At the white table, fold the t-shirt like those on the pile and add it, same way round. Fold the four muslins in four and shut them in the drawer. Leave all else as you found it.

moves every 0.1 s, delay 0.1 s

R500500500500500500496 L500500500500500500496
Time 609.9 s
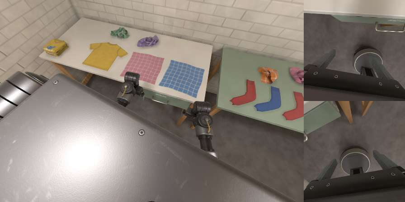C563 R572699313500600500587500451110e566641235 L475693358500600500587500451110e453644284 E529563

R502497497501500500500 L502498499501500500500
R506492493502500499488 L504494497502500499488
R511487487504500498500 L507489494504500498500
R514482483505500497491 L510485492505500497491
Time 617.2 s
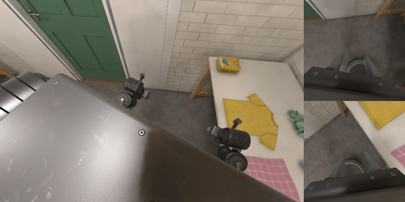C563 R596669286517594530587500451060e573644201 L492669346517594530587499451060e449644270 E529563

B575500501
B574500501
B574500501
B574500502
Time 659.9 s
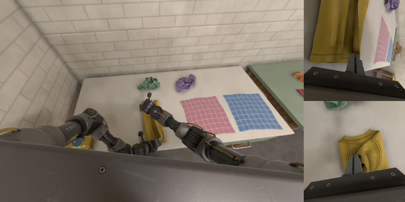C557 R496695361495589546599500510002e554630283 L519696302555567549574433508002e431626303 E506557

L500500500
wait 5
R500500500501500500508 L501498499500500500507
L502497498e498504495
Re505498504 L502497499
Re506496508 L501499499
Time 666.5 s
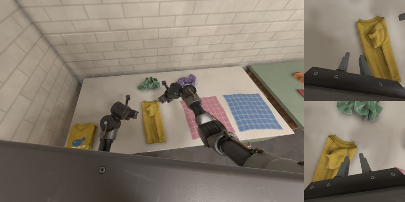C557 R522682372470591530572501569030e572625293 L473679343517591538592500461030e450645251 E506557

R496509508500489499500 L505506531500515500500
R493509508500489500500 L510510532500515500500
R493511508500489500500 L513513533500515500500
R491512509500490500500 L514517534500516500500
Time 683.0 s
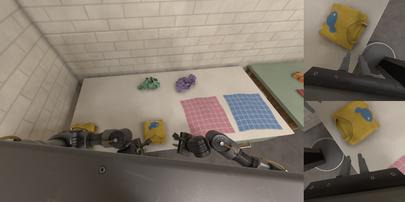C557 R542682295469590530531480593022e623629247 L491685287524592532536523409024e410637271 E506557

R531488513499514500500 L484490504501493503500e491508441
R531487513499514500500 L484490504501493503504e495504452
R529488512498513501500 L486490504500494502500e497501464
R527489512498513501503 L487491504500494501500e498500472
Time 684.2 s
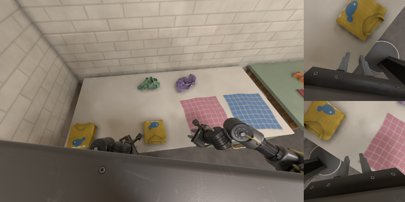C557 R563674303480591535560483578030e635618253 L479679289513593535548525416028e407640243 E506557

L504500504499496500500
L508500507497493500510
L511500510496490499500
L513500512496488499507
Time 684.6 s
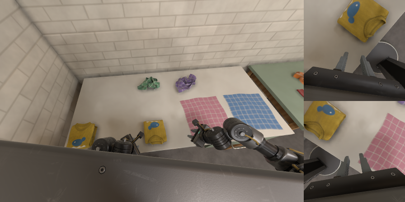C557 R563674304480591535560483578030e635618253 L482679292511594533554523419038e414642238 E506557

L514500515495486500500
R500500500 L514500515494485500506
L515500514494485499500
L515500513495485499507
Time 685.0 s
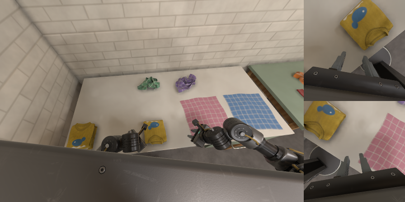C557 R563674303480591535560483578030e635618253 L487679297506596528568517429051e426645237 E506557

L515500513495485500500
L514501513494485500507
L514501513494485499500
L514501512495485499505
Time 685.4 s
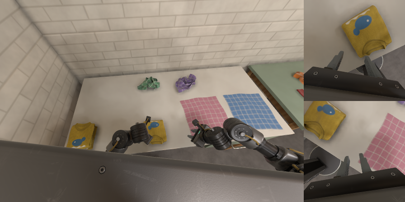C557 R563674303480591535560483578030e635618253 L493679303501598520583510446065e442646243 E506557

L514501511495484499500
L514502511495485499503
L515503512496485499500
L516504512496485499503
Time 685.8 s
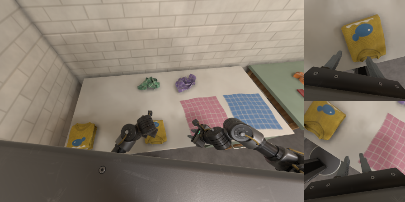C557 R563674303480591535560483578030e635618253 L499680308498599512594506465073e450646249 E506557

L516506512496484498500
L516507512496484498504
L514509510497485498500
L512510508497485498500
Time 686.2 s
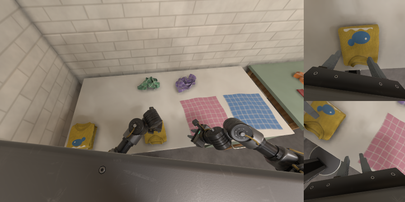C557 R563674303480591535560483578030e635618253 L506683313498600506599502487080e456644256 E506557

L510513506496484498500
L507515505496486498503
L503519502498491499500
L500521501499495500500
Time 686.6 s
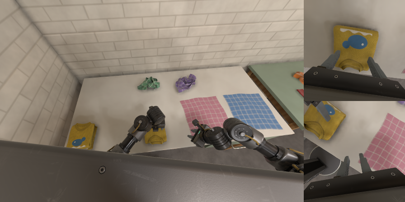C557 R563674303480591535560483578030e635618253 L510688315500600501600500506083e459644258 E506557

L499521500
L500516500
hold
L500502500
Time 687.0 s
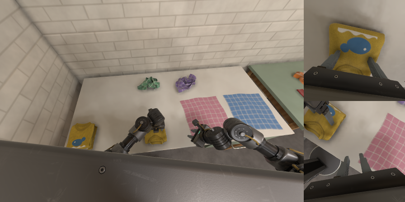C557 R563674303480591535560483578030e635618253 L510697315500600500599500511083e457644260 E506557

hold
hold
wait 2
L500501500
hold
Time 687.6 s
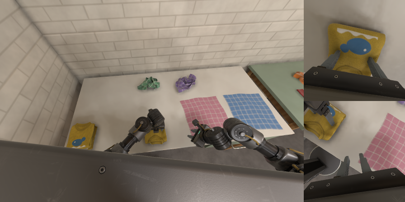C557 R563674303480591535560483578030e635618253 L510697315500600500599500511083e457644260 E506557

L500502500
L500502500
L500502500
L500502500
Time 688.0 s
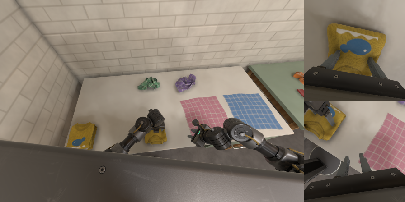C557 R563674303480591535560483578030e635618253 L510697315500600500599500511083e456644260 E506557

hold
hold
L499501500
L499502500
hold
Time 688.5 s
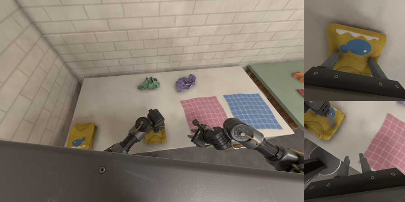C557 R563674303480591535560483578030e635618253 L510698316500600500599500511083e456644260 E506557

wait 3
L500501500
hold
L500501500
L500502500
hold
hold
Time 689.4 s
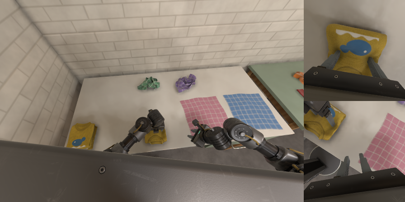C557 R563674303480591535560483578030e635618253 L510699316500600500599500511083e456644260 E506557

hold
hold
hold
L500502500
hold
hold
hold
hold
hold
hold
L500502499
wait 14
L499502500500502500500
L499502500500504500500
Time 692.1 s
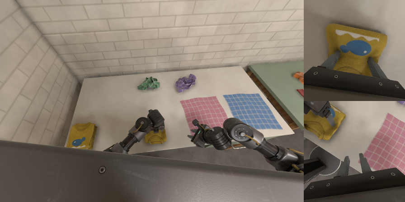C557 R563674303480591535560483578030e635618253 L510699316500600500600500510083e456644260 E506557

L498502501500507500500
L498501501500509500500
L498501501500511500500
L498502501500513500500
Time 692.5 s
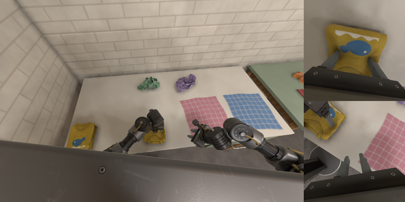C557 R563674303480591535560483578030e635618253 L509699316500600501600500500083e456644260 E506557

L497502501500513500500
L497501501500513500500
L497502501500513501500
L498502501500513501500
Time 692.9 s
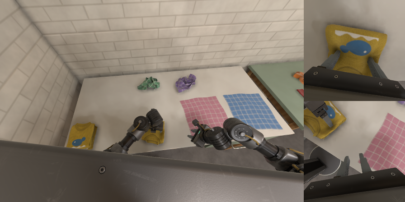C557 R563674303480591535560483578030e635618253 L508699317500600501598500480083e456644260 E506557

L497502501499513500500
L497501501499514500500
L497501501500514500500
L498502502500513500500
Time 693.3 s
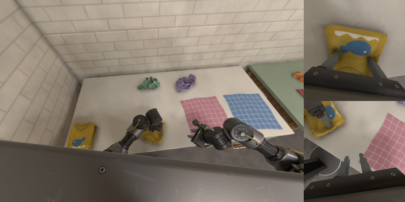C557 R563674303480591535560483578030e635618253 L507699317501600500592500462083e457644260 E506557

L497502502500513501500
L497501501500513501500
L497501501500512500500
L498502501500512500500
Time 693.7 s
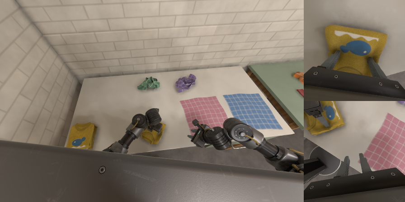C557 R563674303480591535560483578030e635618253 L506699318500600500584500446083e457643261 E506557

L498502501500510500500
L498501501500508500500
L499501500500505500500
hold
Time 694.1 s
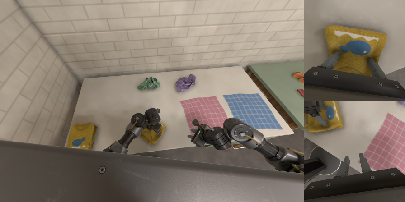C557 R563674303480591535560483578030e635618253 L506699318501600500578500437083e457643261 E506557

hold
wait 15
L499501500500502501500
L499502500500504501500
L499502500500507500500
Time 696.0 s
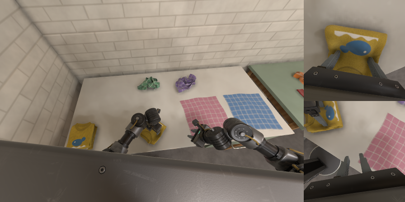C557 R563674303480591535560483578030e635618253 L506699318500600500576500435083e457643261 E506557

L498501500500510500500
L497501500500513500500
L497502501500514501500
L497502501500515501500
